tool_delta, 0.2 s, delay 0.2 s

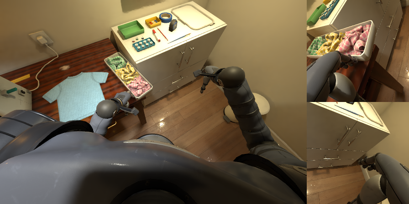R 266 471 341, 1 100 7, 19 -7 98, 96, tips 15 -12 123, 21 106 124, 4 106 125, -13 107 122, -28 104 102. L -142 568 246, 0 100 1, -19 1 -98, 96, tips 15 12 123, 21 -106 124, 4 -106 125, -13 -107 122, -28 -104 102. Base. Camera 802, 0 91 42, 100 0 0

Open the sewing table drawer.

R500500500 L500500500i500500500 B498500474
